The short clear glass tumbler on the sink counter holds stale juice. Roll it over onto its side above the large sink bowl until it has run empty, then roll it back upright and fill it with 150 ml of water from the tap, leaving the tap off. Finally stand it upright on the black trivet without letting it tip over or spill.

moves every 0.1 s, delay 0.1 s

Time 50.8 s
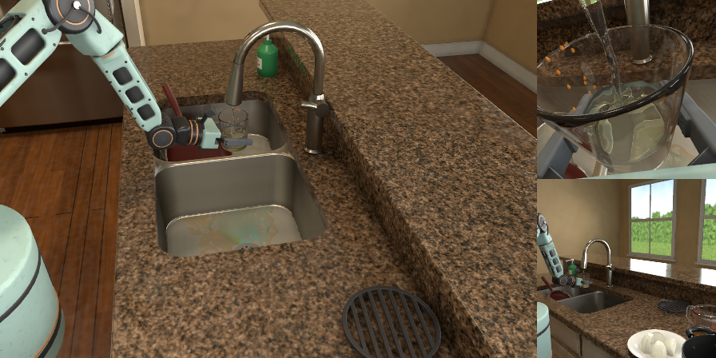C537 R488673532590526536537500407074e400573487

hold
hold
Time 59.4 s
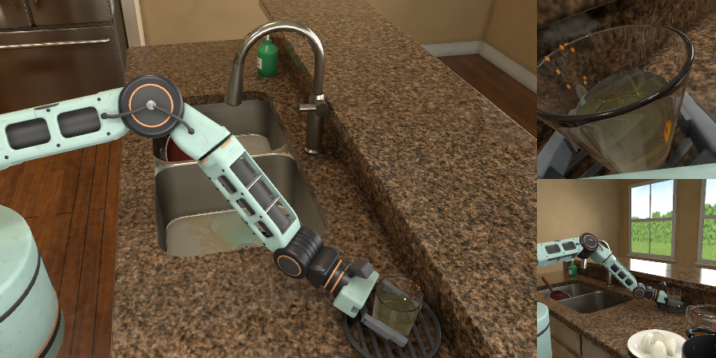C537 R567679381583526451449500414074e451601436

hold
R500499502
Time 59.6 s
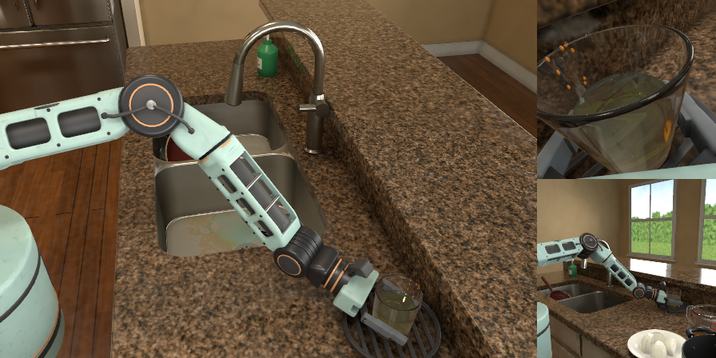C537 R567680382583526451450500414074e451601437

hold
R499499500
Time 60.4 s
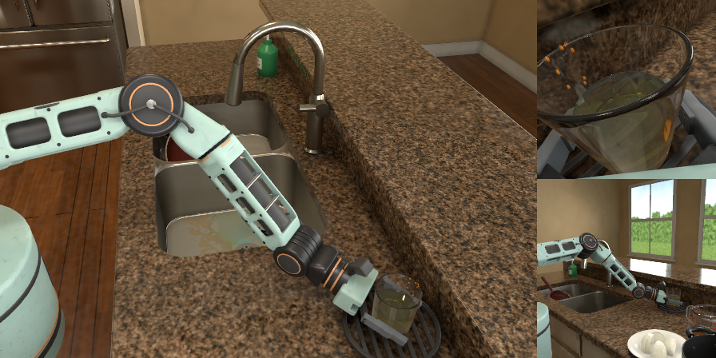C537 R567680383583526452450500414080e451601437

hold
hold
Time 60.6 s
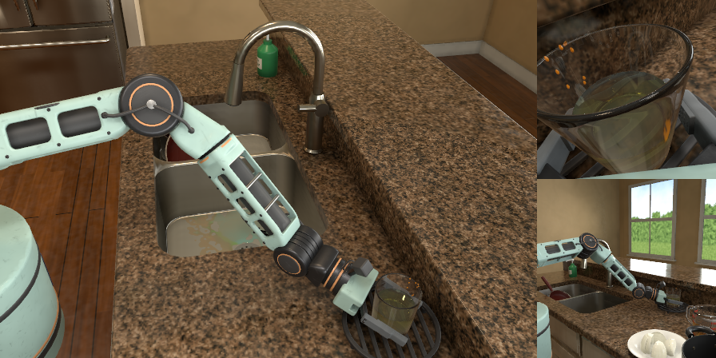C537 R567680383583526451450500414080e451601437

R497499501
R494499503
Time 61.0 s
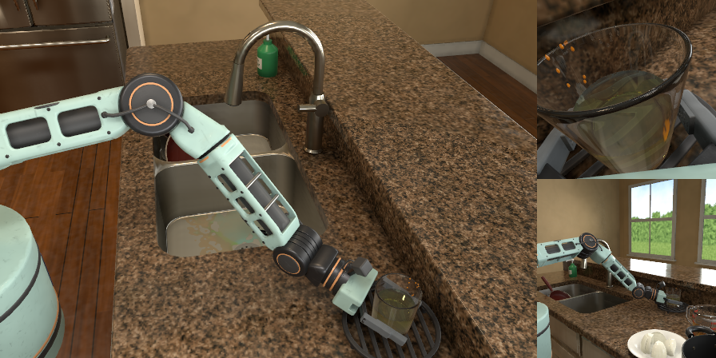C537 R566680384583526452450500414080e450600438

R475497514
R470495517
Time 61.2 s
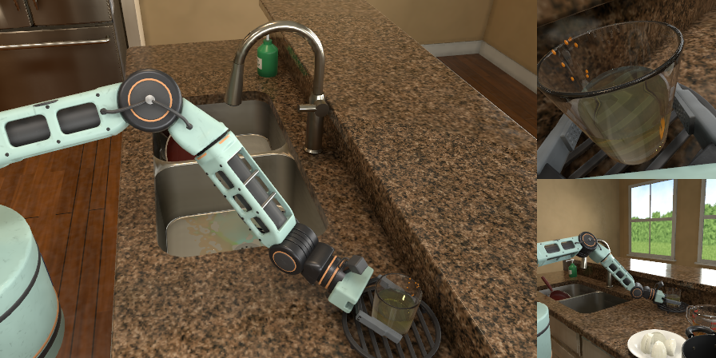C537 R563679385583526451450500414080e449597440

R466489520
R464483521
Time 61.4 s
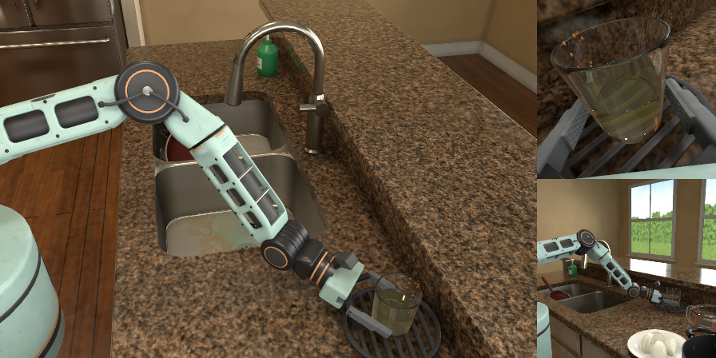C537 R558679388583526452450500414080e447593443

R463472521
R463465521
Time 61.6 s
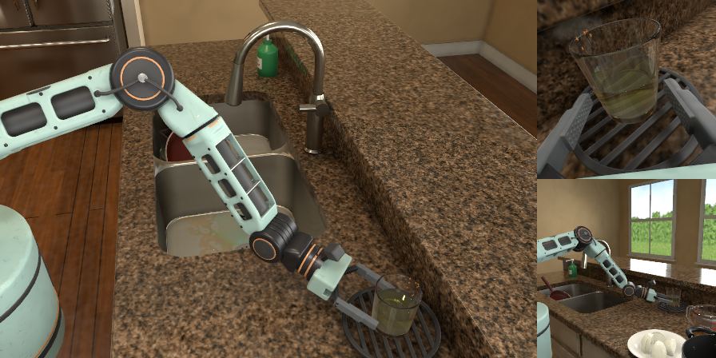C537 R551675392584526452450500413080e444588447

R466462519
R470465516
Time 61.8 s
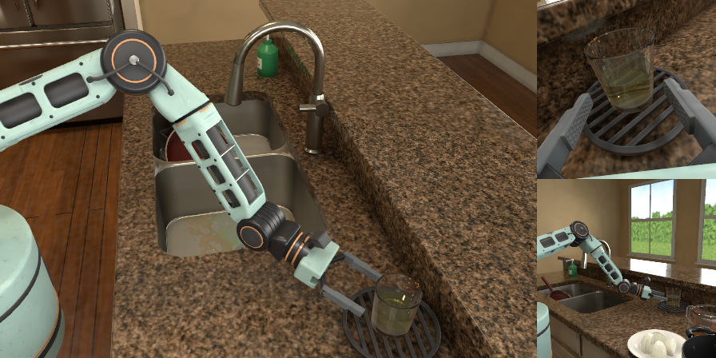C537 R547670395584526452450500413080e440580450

R478473511
R485481507
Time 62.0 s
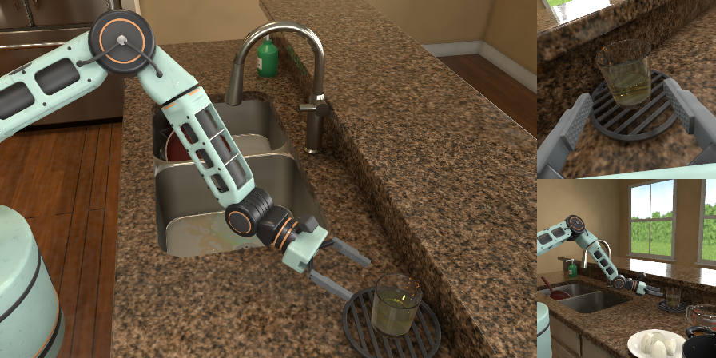C537 R542665398584526452450500413080e436574452

R492490503
R497495502
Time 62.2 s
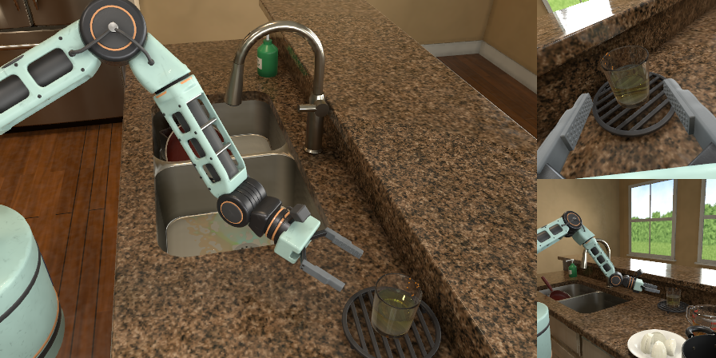C537 R539662399583526452450500414080e435572452

hold
hold
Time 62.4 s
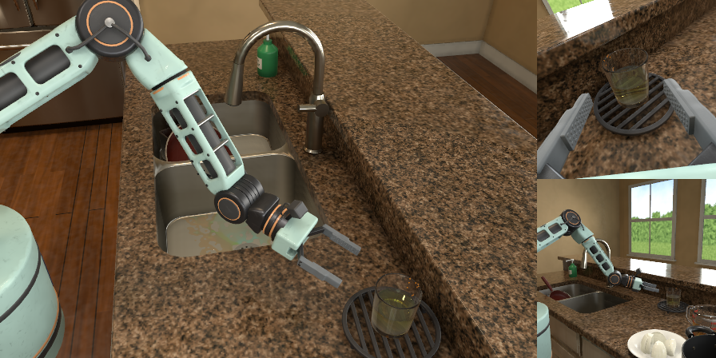C537 R539661399583526452450500414080e435572452

hold
hold
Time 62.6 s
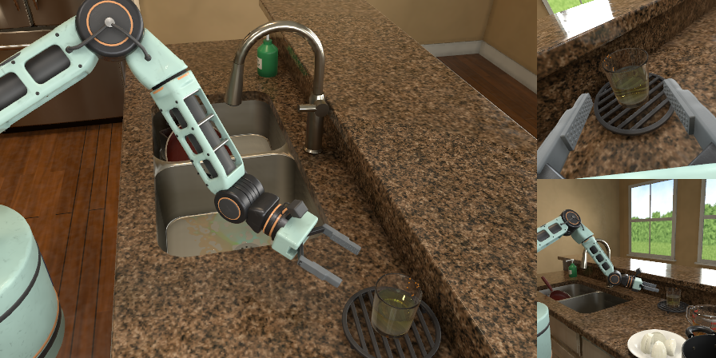C537 R539661399583526451450500414080e435572452

hold
hold
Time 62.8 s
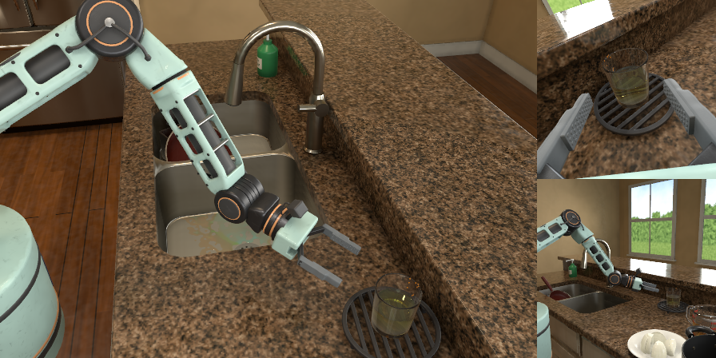C537 R539661399583526451450500414080e435572452

hold
hold
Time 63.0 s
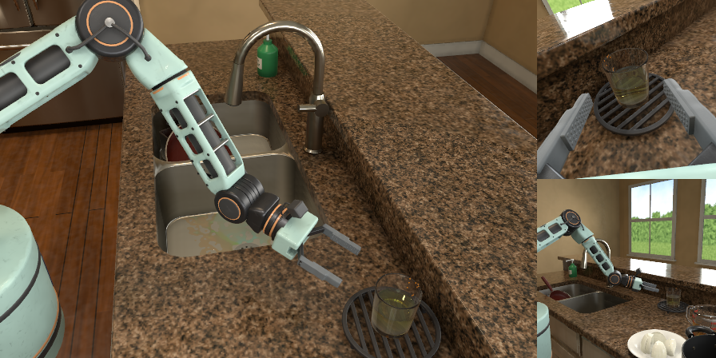C537 R539661399583526451450500414080e435572452

hold
hold
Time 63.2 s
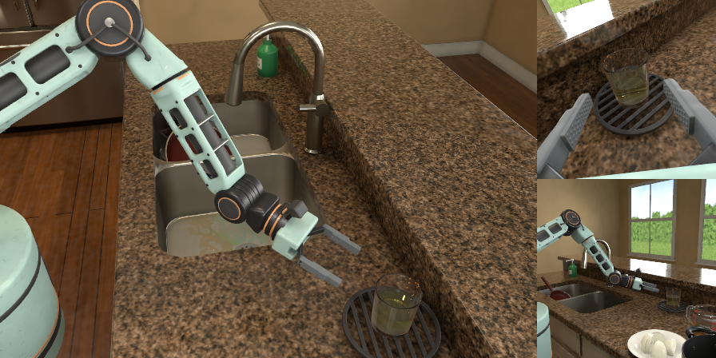C537 R539661399583526451450500414080e435572452

hold
hold
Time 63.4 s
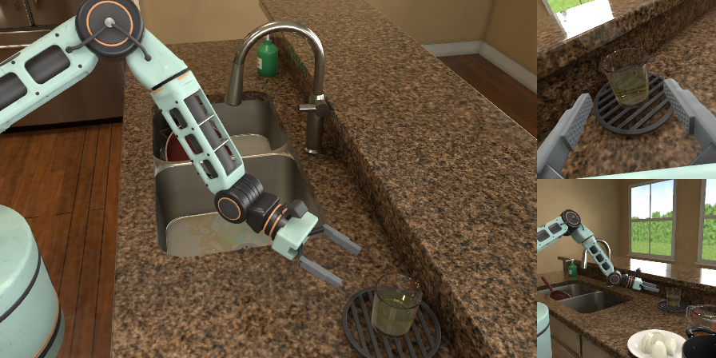C537 R539661399583526451450500414080e435572452

hold
hold
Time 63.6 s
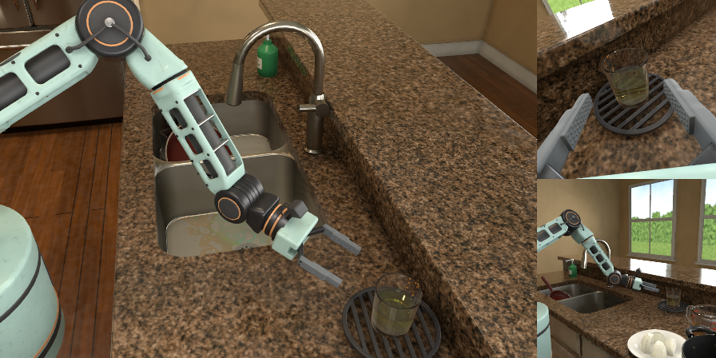C537 R539661399583526451450500414080e435572452

hold
hold
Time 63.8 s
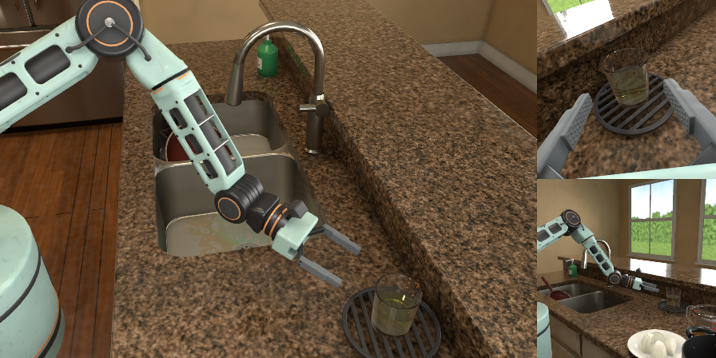C537 R539661399583526451450500414080e435572452

done
